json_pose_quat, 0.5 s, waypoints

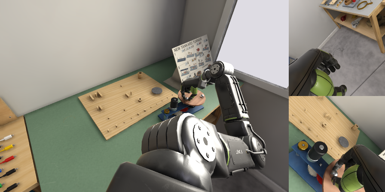R 32 -665 122, -1 -1 -100, 90 -43 -1, 3, tips 10 33 123, 17 57 125, 6 45 63, -10 43 56, -22 42 51. L 221 533 284, 1 1 -100, -71 -71 -1, 41, tips 15 -19 124, 21 -75 125, 4 -75 125, -13 -75 121, -28 -76 109. Base. Head -70 40. Camera 47 -80 592, 26 -72 -64, -94 -34 0
{"right": {"position": [0.032, -0.665, 0.122], "rotation": [0.000, -0.846, -0.534, 0.006], "gripper": 0.003, "thumb": [0.010, 0.033, 0.123], "index": [0.017, 0.057, 0.125], "middle": [0.006, 0.045, 0.063], "ring": [-0.010, 0.043, 0.056], "little": [-0.022, 0.042, 0.051]}, "left": {"position": [0.221, 0.533, 0.284], "rotation": [0.004, -0.924, 0.383, -0.002], "gripper": 0.041, "thumb": [0.015, -0.019, 0.124], "index": [0.021, -0.075, 0.125], "middle": [0.004, -0.075, 0.125], "ring": [-0.013, -0.075, 0.121], "little": [-0.028, -0.076, 0.109]}, "base": [0.000, 0.000, 0.000], "head": [-1.220, 0.698]}

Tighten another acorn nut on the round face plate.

{"right": {"position": [0.031, -0.665, 0.122], "rotation": [0.000, -0.861, -0.508, 0.005], "gripper": 0.000, "thumb": [0.027, 0.066, 0.107], "index": [0.022, 0.025, 0.108], "little": [-0.021, 0.041, 0.051]}, "left": {"gripper": 0.040, "ring": [-0.012, -0.075, 0.121], "little": [-0.028, -0.077, 0.109]}}
